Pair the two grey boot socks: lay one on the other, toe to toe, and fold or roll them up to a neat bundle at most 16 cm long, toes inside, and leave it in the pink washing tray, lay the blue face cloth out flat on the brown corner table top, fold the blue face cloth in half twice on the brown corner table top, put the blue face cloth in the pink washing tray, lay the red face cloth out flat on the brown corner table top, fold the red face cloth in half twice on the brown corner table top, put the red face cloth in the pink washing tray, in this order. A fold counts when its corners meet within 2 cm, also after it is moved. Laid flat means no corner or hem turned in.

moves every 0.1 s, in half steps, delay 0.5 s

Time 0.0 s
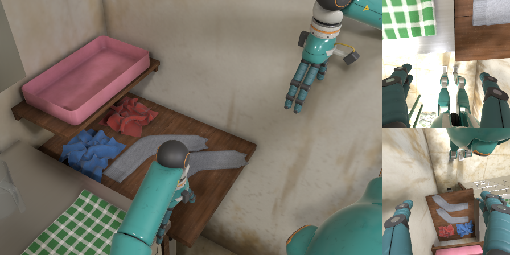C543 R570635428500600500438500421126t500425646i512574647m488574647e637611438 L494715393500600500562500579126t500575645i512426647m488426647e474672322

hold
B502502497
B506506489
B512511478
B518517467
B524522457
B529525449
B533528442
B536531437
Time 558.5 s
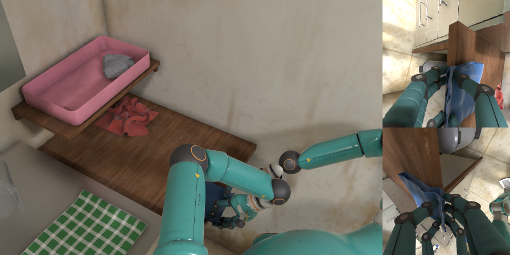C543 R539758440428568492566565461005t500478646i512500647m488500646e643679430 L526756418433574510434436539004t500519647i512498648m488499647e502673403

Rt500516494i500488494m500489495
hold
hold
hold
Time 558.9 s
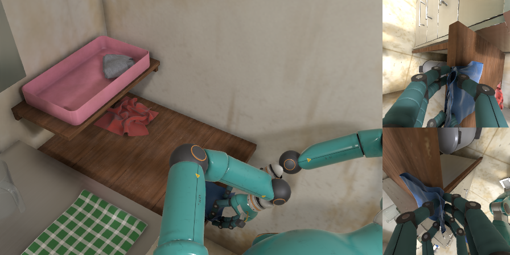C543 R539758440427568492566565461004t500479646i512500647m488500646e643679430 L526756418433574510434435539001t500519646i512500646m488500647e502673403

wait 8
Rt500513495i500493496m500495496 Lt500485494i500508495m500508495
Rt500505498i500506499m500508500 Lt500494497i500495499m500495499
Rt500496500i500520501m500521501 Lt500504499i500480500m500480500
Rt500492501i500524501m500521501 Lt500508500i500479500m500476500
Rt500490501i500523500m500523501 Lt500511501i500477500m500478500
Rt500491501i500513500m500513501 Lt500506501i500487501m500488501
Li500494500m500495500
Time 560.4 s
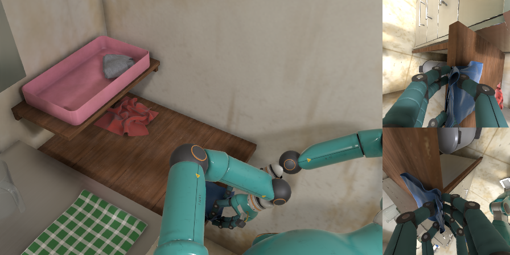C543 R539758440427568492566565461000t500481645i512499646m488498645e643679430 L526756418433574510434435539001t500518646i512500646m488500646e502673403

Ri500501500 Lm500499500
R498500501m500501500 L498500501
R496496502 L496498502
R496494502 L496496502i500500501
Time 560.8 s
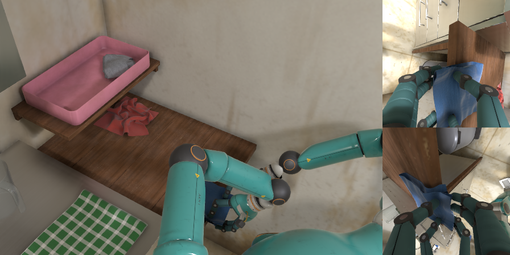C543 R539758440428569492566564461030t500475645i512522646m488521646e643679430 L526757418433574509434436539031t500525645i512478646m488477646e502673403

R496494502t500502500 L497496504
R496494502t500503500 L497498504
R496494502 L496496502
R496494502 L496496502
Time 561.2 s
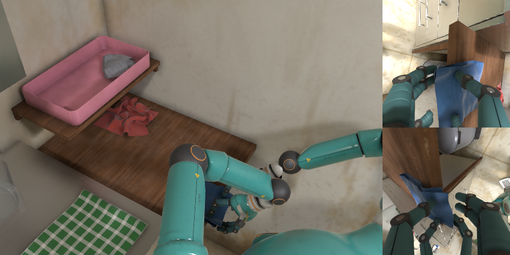C543 R539758440428569492566564461037t500471646i512525646m488525647e643679430 L526757418433574509434436539034t500526646i512475646m488475646e502673403

R496494502 L496496502
R496494502 L496498502
R496494502 L496496502
R496496502
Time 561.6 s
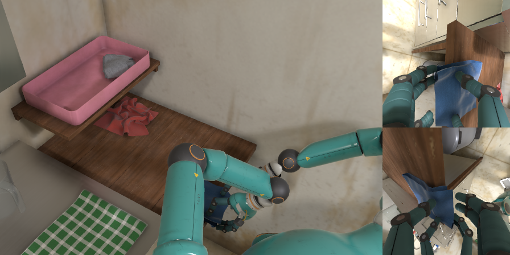C543 R538757440428569492566564461036t500472646i512525646m488525647e642678431 L525756419433574509434436539034t500526646i512474647m488475646e501672403

hold
hold
hold
hold
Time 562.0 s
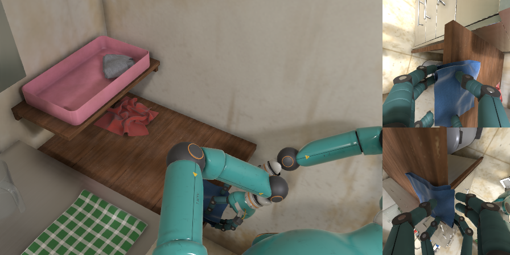C543 R537755441428569492566564461034t500474646i512525646m488525647e642677431 L524755419433574509434436539034t500526646i512475647m488475646e500671403

R498500501t500496500i500504500m500504500
hold
R496504502 L500502500
R496506502 L500506500
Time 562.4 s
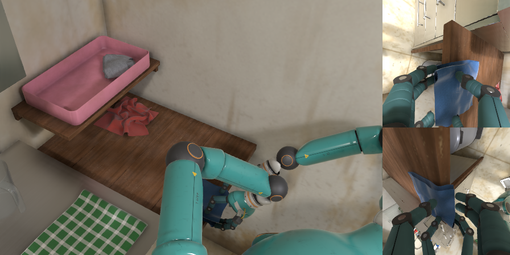C543 R537755441428569492566564461034t500474646i512525646m488525647e641677431 L524754420433574509434436539034t500526646i512475647m488475646e500671403

R498508501 L500508500
R500508500 L500508500
R500508500 L500506500
R500506500 L500506500
hold
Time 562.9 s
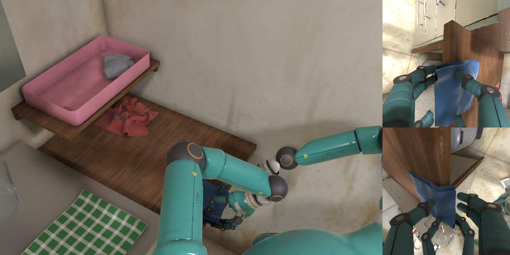C543 R536755442428569491566564461042t500470646i512529646m488529647e641677431 L524755420433574509434436539034t500526646i512475647m488475646e500671403

R500502500
hold
hold
hold
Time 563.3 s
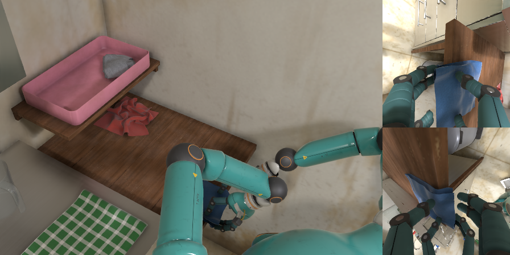C543 R536757442428569492566564461042t500470646i512529646m488529647e641679431 L524756420433574509434436539034t500526646i512475647m488475646e501672403

R500502500
R500504500 L500502500
R500506500
R500506500
R500506500
R500506500 L500502500
hold
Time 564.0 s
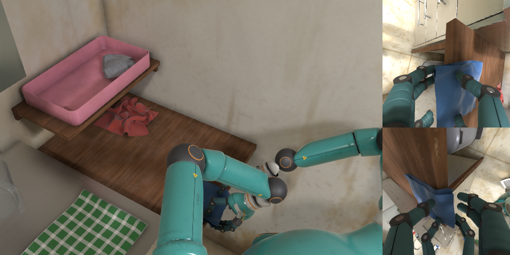C543 R536757442428569492566564461042t500470646i512529646m488529647e641679431 L524757420433574509434436539034t500526646i512475647m488475646e501672403

hold
Rt500501500
hold
Rt500502500
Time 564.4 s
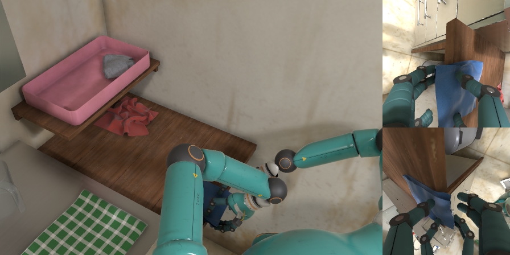C543 R536759442428569492566565461043t500469646i512529646m488529647e640680431 L524757420433574509434436539034t500526646i512475647m488475646e501673403

hold
R500504500 L500502500
hold
R500506500
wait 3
Rt500502499
Lt500499499
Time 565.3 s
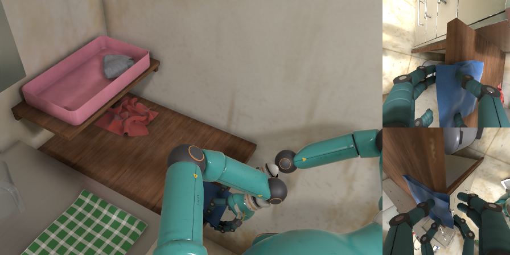C543 R536759442427568492565565461043t500469646i512529646m488529647e640681431 L524757419433574509434436539035t500527646i512475647m488475646e501673403

R500504500 L498502501
Rt500503500
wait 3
L500502500t500498500
R500506500t500503500
hold
Lt500498500
R502506499
hold
Lt500498500
Rt500503500
R502506499t500501500i500495500m500494500 Lt500495500i500506499m500505500
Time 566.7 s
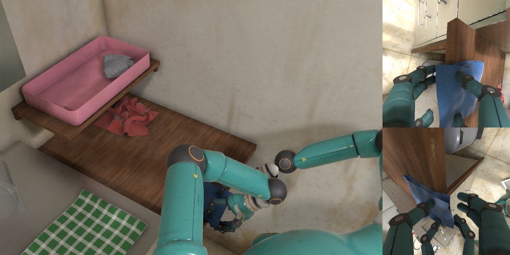C543 R536759442427568492565565461042t500470645i512529646m488529647e640681431 L524758419433574510434435539035t500527645i512475647m488475646e501673403

R505506497t500501500 L502502499i500506500
R509506495t500501500 Lt500498500i500506500
R508504494t500501500i500495500m500494500 L504502498t500500499i500505500m500505500
R506504494t500501500i500495501m500494500 Li500506500m500505500
Ri500495500m500494499 Li500506500
Ri500495500m500494500 L500500500t500499500i500505500m500505500
Ri500494500m500494500 Li500506500m500505500
Rt500501499i500495500 Lt500499500i500506500m500505500
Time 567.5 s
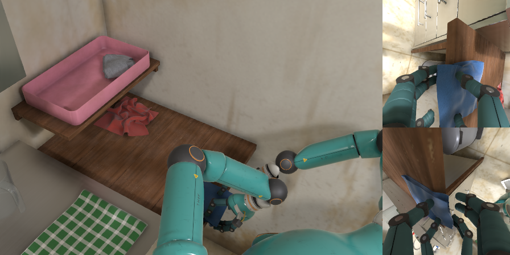C543 R537759441427568492565565461040t500467646i512524646m488523647e641680431 L524758419433574510434435539030t500527646i512480647m488479646e501673403

Ri500495500m500494500 Li500506500m500505500
R502504499i500494500m500494500 L498502501i500506500m500505500
R500504500t500501500i500494500m500494500 Li500506500m500505500
R500506500t500501500i500494500m500494500 L500502500i500506500m500505500
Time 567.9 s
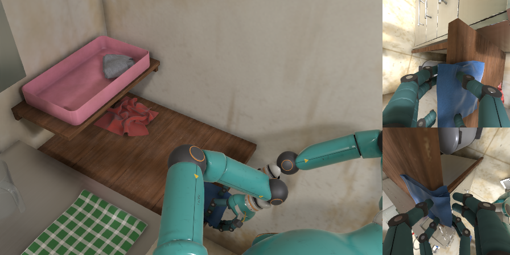C543 R538759441427568492565565461035t500466646i512519647m488517647e642680431 L524758419433574510434436539025t500528646i512486647m488484646e501673403

Rt500501500i500494500m500494500 Li500506500m500505500
R500506500i500494500m500494500 Li500505499m500505500
Rt500501500i500494500m500494500 Lm500505500
Rt500501500i500494499 Lm500505500
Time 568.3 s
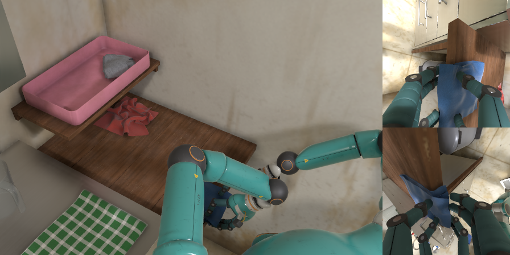C543 R538759440428568492566565461030t500465645i512514647m488511647e642680431 L524758419433574510434436539020t500528646i512492647m488489647e501673403

Rt500503500i500497499m500497499 L500504500t500493499i500505498m500504498
Rt500510499i500494497m500494497 Lt500487497i500509496m500507496
Rt500516497i500491495m500490494 L498502501t500482495i500512494m500509495
Rt500518496i500491495m500490494 Lm500508496
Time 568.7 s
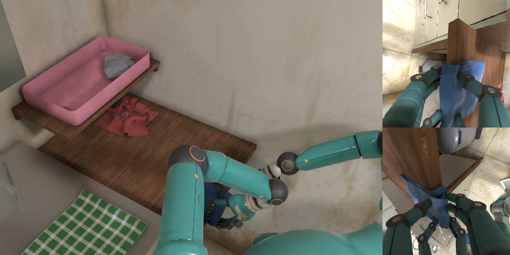C543 R538760440427568492565565461025t500464645i512507647m488505647e642681431 L524758419433574510434436539015t500528646i512498647m488495647e501673403

Ri500493496m500492496 L500502500t500484495
Rt500514497
Rt500513497i500497500
R504508500i500497500
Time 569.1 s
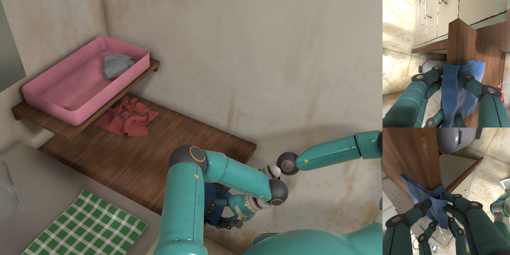C543 R538760440427568492565565461020t500464645i512502646m488500646e642681431 L524758419433574510434435539009t500527646i512501646m488500645e502673403

Rt500514497
Ri500497499
hold
R504510498
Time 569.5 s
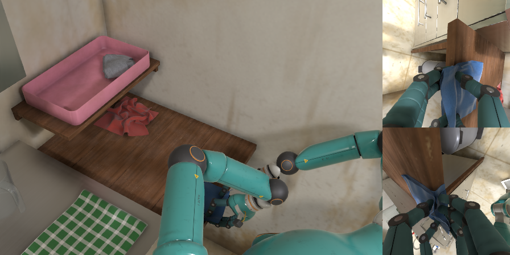C543 R537759441427568492565565461005t500470644i512494642m488491641e642681431 L524757419433573510435435539005t500525645i512504645m488502645e502673403

Rt500512497i500500499m500502501 Lt500487496i500504498m500503498
Rt500507499i500514503m500516504 Lt500494498i500489501m500490501
Rt500502500i500529504m500526504 Lt500501500i500479502m500477502
Rt500500501i500533504m500529504 Lt500505501i500474502m500477502
Rm500524502 Lt500506501i500475501m500478501
Rm500517501 Lt500505500
Lt500503500i500491500
Rt500504500 Li500497500
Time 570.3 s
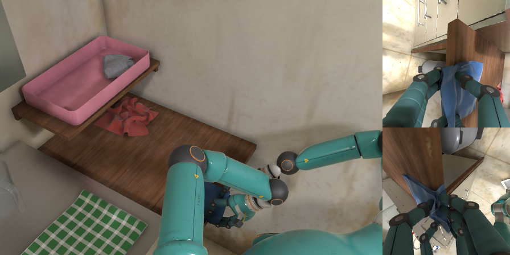C543 R537759441427568492565565461010t500471645i512499644m488498644e642681431 L524758419433574510435435539008t500524645i512500645m488497645e501673403

Lt500500501
R500506500t500505500 Lt500499500
Rt500505500 L500502500
R500506500t500506500
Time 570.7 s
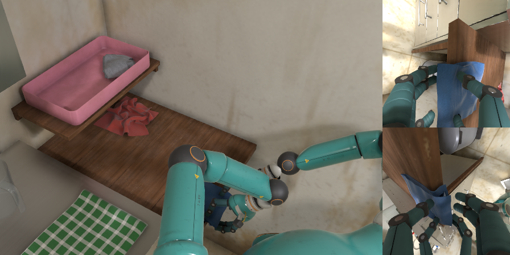C543 R538759440427568492565565461040t500468646i512526647m488523647e642681430 L524758419433574510434435539037t500529645i512475647m488475646e501673403

Lt500499500
R500506500t500506499 L501502502
Rt500506499
Rt500506499 L500504500t500498500
R502506499t500506499
L498502501
hold
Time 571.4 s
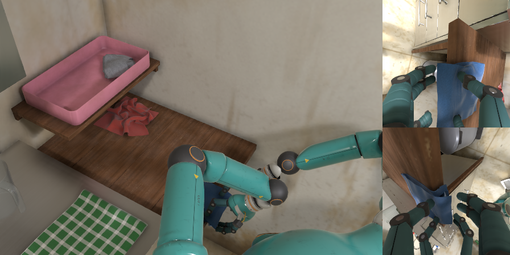C543 R538759441427568492565565461042t500469646i512528647m488528647e642680430 L524758419433574510434436539041t500530645i512472647m488472646e501673403

Rt500507499
L500502500
Rt500507498 Lt500498499
R502506499
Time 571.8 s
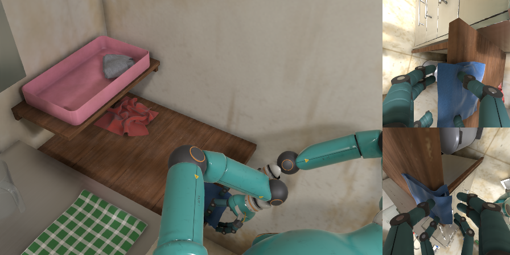C543 R538759441427568492565565461042t500470646i512528647m488528647e642680431 L524758419433574510434435539041t500530646i512472647m488472646e502674403

Rt500507498 Lt500497499
R502506499
Lt500497500
hold
Rt500497500i500508500m500508500 Lt500506500i500492500m500492500
Rt500496500 Lt500508500
Rt500495500 Lt500508500
Rt500496500 Lt500505500
R498504501t500496500 L498502501t500502500
R498504501 Lt500499500
R498506501t500498500 Lt500499500
R496506502t500498500 L498502501
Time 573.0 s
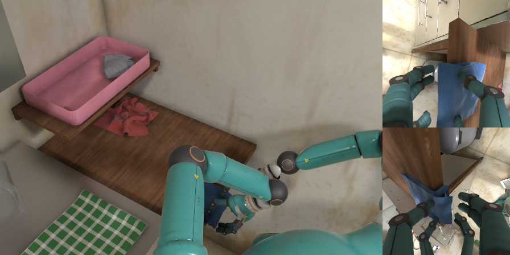C543 R538759440427568492565565461048t500468645i512533647m488533647e642680431 L524758419433574509434436539049t500533645i512467647m488467646e501674403

R495506503t500499500 L495504503
R493506504 L494504506
R491506505 L492502506
R491506505 L491502505
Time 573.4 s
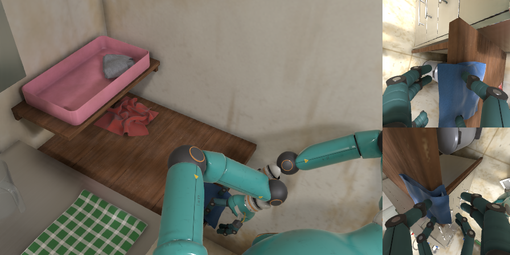C543 R538760441428569492566565461056t500463645i512536647m488536647e642681431 L524759419433574510434436539056t500537645i512465647m488464646e501674403

R491506505t500502501 L491502505
R491506505 L489502506
R491506505t500503501 L489502506
R491508505t500504500 L491504505
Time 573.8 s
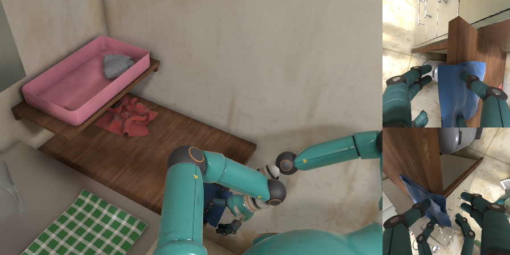C543 R537760441427568492566565461058t500461645i512536647m488536647e641681431 L523759420433574509434436539055t500537645i512465647m488464646e501674403

R493508504 L491502505
R495508503t500505500 L493502504
R496508502 L495504503
Rt500505500
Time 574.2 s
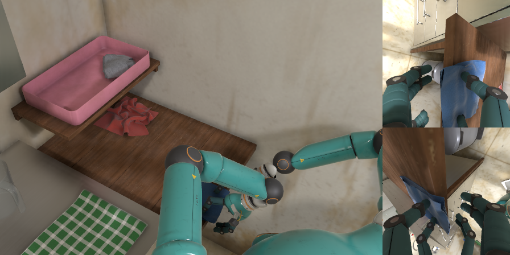C543 R535760442427568492565565461058t500460645i512536647m488536647e639682431 L521759421433574510434436539055t500537645i512465647m488464646e499674403

Rt500505500
hold
Rt500506500
R500508500
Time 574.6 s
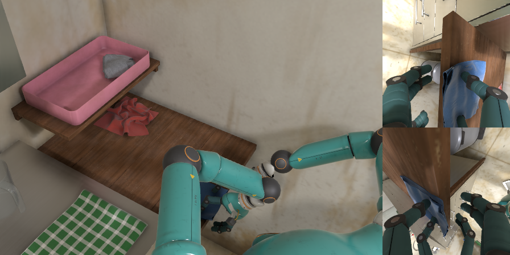C543 R533760443427568492565565461058t500461646i512536647m488536647e638683432 L520759422433574510434435539056t500537645i512465647m488464646e498674403

hold
R502500499t500506500 L501494502
R504488498 L503482501
R508480498 L507474501
R512478501 L513476500
R511484499t500498500 L512484498
Rt500496500 L506494499
hold
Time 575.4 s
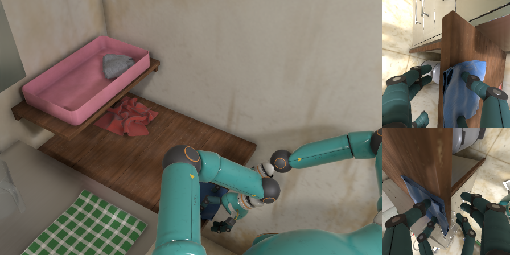C543 R533760443427568492565565461056t500462646i512536647m488536647e638683432 L520759422433574510434435539056t500538645i512465647m488464646e498674403

R500500500
hold
Rt500505500i500495500m500495500 Lt500495500i500505500m500505500
hold
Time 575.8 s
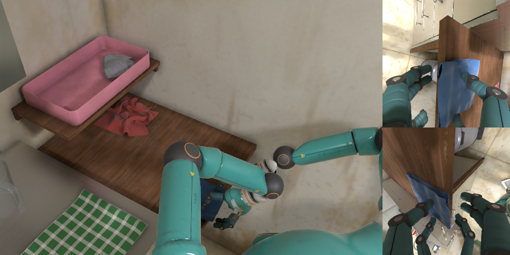C543 R535756443428569492566565461052t500467646i512536647m488536647e640679431 L522754422433574510434436539055t500537645i512465647m488464646e499671403

Rt500505500i500495500m500495500 Lt500495500i500505500
Rt500506500i500494500m500495500 Lt500495500i500505500m500505500
Ri500494500m500495500 Lt500495500i500505500m500505500
Rt500502500i500499500m500499500
Rt500506499i500496499m500496499 Lm500502500
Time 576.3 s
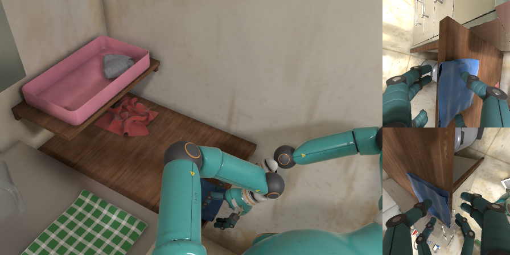C543 R535756443428569492566564461054t500464646i512535647m488535647e640679431 L522754422433574510434436539054t500536645i512465647m488465646e499670403

Rt500501500i500499500m500498500 Lt500492498i500506499m500505499
Lt500498500i500502500m500501500
Lt500500501i500500501
Lt500503501i500498501
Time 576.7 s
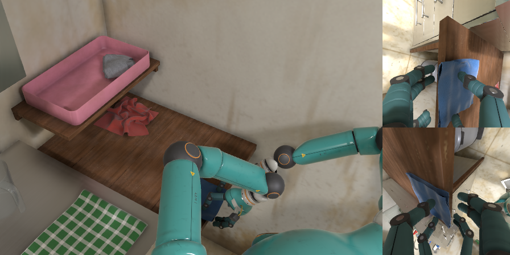C543 R535756443428569492566564461039t500472646i512527647m488529647e640679431 L522754422433574509434436539040t500529645i512472647m488472646e499671403

Li500499500
R501500502 L502502499
R501498506 L508504498499502498500
R501500506502502499500 L510508497
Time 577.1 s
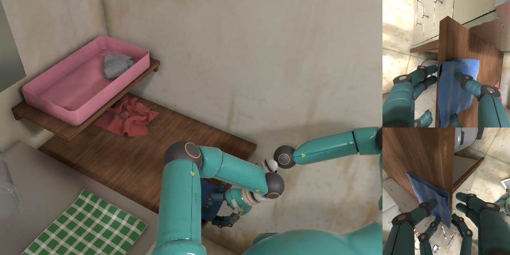C543 R535756443428569492566564461036t500473646i512526647m488527647e640679431 L522754422433574509434436539033t500525645i512475647m488474646e499671403

R499506503 L506512499500500500500
R498508501 L500512500
R500508500
R500502500
hold
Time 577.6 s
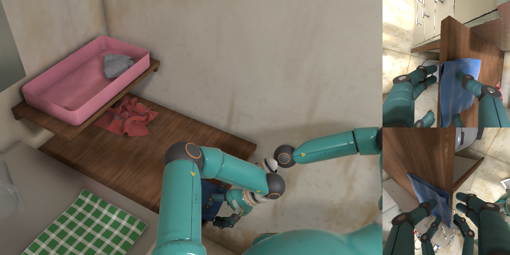C543 R535755444428569492566564461036t500473646i512526647m488526647e640679431 L523755421434574510434436540035t500527646i512475647m488474646e499671403

hold
R500502500
R500504500 L500502500
R500506500
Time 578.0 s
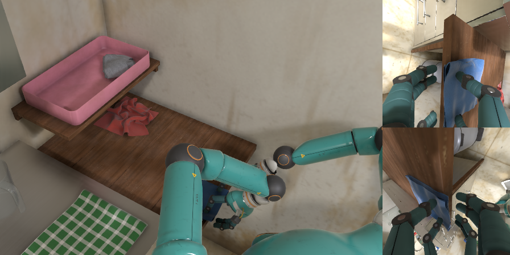C543 R535757444428569493566564461036t500473646i512526647m488526647e640679431 L523757421434574510434436540036t500527646i512475647m488474646e500672403

R500506500
R500506500
R500506500 L500502500
hold
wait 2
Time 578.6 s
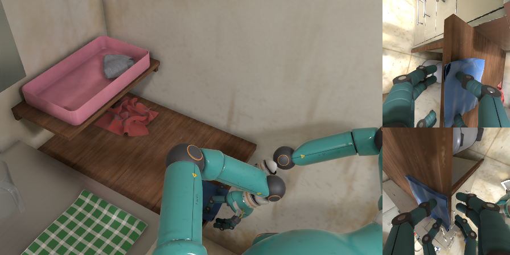C543 R535757444428569493566564461036t500473646i512526647m488526647e639680431 L523757421434574510434436540036t500527646i512475647m488474646e500673403

R500504500
L501502502
R500506500
L500502500
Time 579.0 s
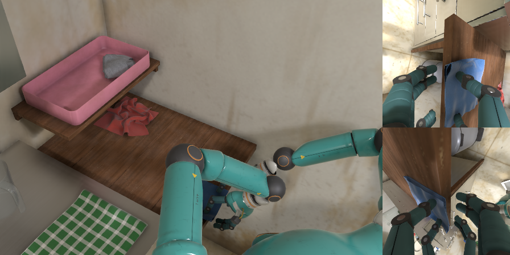C543 R535758444428569493566565461037t500472646i512526647m488526647e639681431 L523757421434574510434436540036t500527646i512475647m488474646e500673403

Rt500502499
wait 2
Rt500503500
hold
L500502500
hold
Rt500503500
Rt500504500
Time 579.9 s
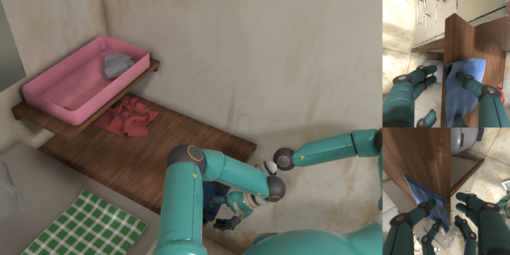C543 R535758444428569493565565461038t500472645i512526647m488526647e640681431 L523758421434574510434436540036t500527646i512475647m488474646e500673403

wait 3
L498502501
Lt500499499
hold
Rt500504499
hold
Lt500499500
hold
hold
Rt500501500i500494500m500495500 Lt500496500i500505500m500504500
hold
Rt500501500i500494500m500495500 Li500505500m500504500
Rt500501500i500494500m500495500 Lt500496500i500505500m500504500
Ri500494500m500495500 Lt500495500i500505500m500504500
Rt500501500i500494500m500495500 Lt500500501i500505500m500504500
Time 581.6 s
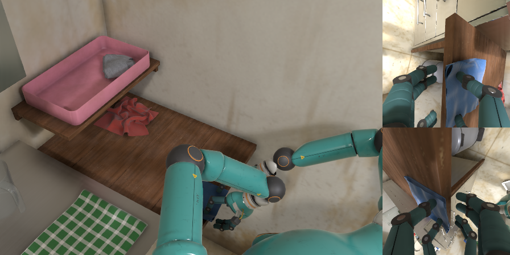C543 R535758444428569493565565461036t500473645i512526647m488526647e640681431 L523758421434574510434436540035t500527645i512475647m488474646e500673403

Ri500494500m500495500 Lt500501500i500505500m500504500
Rt500501500i500494500m500495500 Li500505500m500504500
Rt500501500i500494500m500495500 Lt500500499i500505500m500504500
Ri500494500m500495500 Li500505500m500504500
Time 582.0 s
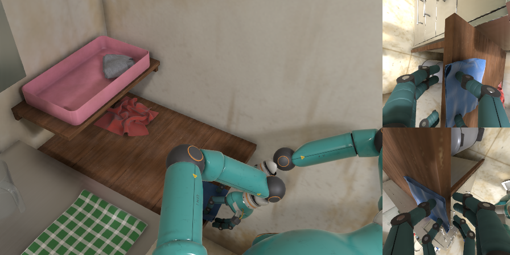C543 R535758444428569493565565461031t500472646i512519647m488520647e640681431 L523758421433574510434436540029t500526646i512481647m488479646e500673403

Rt500501500i500494500m500495500 Li500505500m500504500
Ri500497500m500495500 Li500505500m500504500
Rt500501500i500499499m500495500 Lt500500501i500505500m500504500
Rt500501500m500495500 Li500506500m500504500
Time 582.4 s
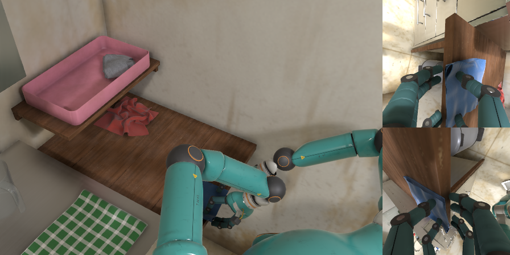C543 R535758444428569493565565461025t500471646i512512647m488515647e640681431 L523758421434574510434436540025t500527646i512486647m488483646e500673403

Rm500494500 L501504502i500506500m500504500
Rm500494500 Lt500500499i500506499m500504500
Rm500494500 L498502501m500505500
Rt500507499i500495498m500496498 L498502501m500505500
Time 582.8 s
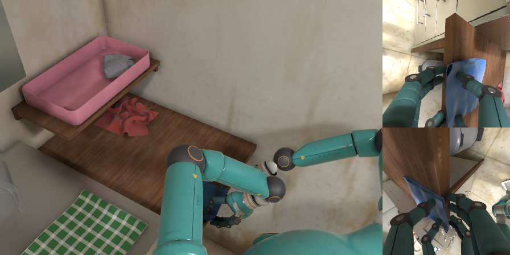C543 R536758444428569493565565461021t500471646i512509648m488508647e640681431 L523758421434574510434436540020t500528645i512492647m488488646e500673403

Ri500494498 Li500502500m500505500
R498506501 Lt500501500m500505500
Rt500507498 L500504500t500498500i500501500m500501500
Lt500492498i500505497m500505497
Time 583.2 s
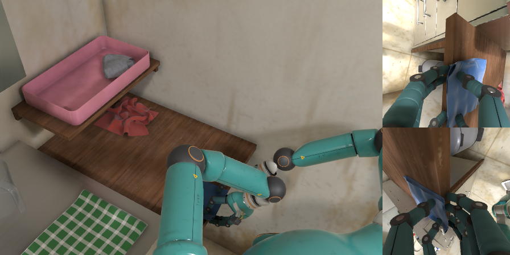C543 R535758444428569493565565461018t500471646i512509647m488502647e640681431 L523758421434574510434436540016t500529645i512498647m488493646e501673403

Lt500493499i500504498m500503498
hold
Li500501500m500502499
hold
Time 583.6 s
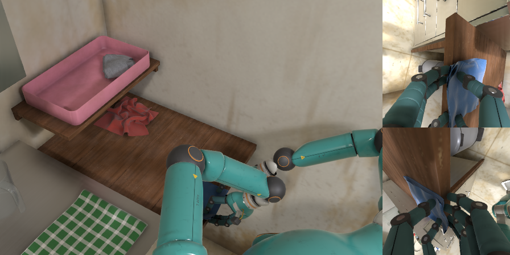C543 R535758444428569493565565461016t500471646i512509647m488500645e640681431 L523758421434574510434436540013t500529645i512500647m488497647e500673403

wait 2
R500506500
R502506499 L498502501
R504506498
R505506497
R504506495 Li500502499
R504506495 L502502499
R507506496t500506499 L504504498
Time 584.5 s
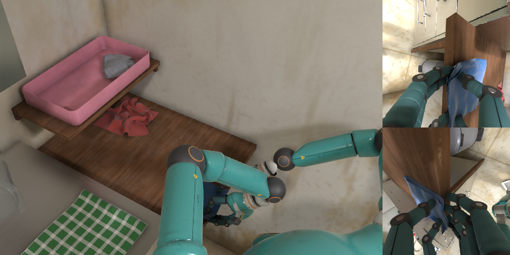C543 R536758444428569493565565461016t500472645i512508647m488500645e640681431 L523758421433574510434436540010t500528645i512502645m488498646e501673403

R507508496t500507499m500499499 L504504498
R507508496i500498499 L504502498t500494499i500502499m500502499
R507508496t500509498m500498499 L505502497t500493498i500503498m500502499
R509508495i500497499m500498499 L505502497t500492498i500504498m500503499
